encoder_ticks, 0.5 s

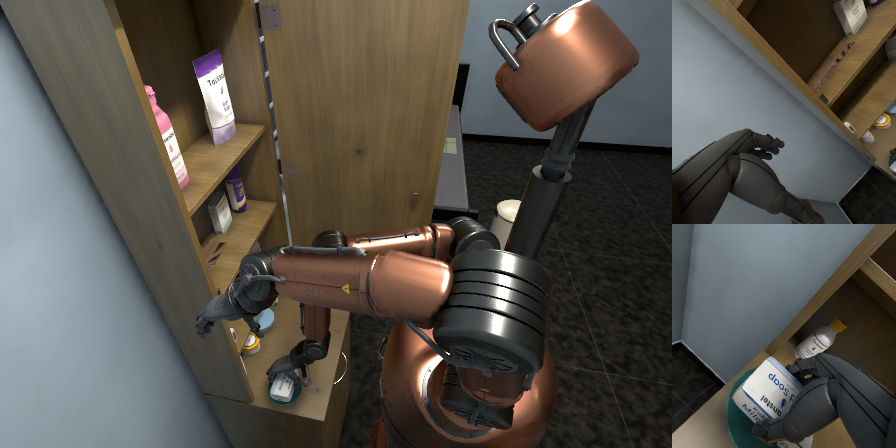R joints -19 90 -13 93 13 -35 6, 483 22 52, -1 18 -98, 100 1 -1, 57, tips 12 4 104, 18 74 106, 3 74 105, -11 74 102. L joints -10 5 1 115 -45 33 37, 468 171 550, 0 0 -100, -100 0 0, 81, tips 13 10 103, 18 -89 104, 3 -89 105, -11 -90 102. Torso joints 252. Camera 182 516 1120, 19 -75 -63, -98 -22 -3
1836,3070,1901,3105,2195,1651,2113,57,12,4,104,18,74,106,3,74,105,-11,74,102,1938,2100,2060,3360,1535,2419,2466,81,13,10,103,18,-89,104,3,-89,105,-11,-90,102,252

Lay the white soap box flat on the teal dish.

1841,3085,1901,3087,2195,1652,2113,42,13,12,105,17,74,105,3,74,104,-10,74,102,1938,2100,2060,3360,1535,2419,2466,81,13,10,103,18,-89,104,3,-89,105,-11,-90,102,252
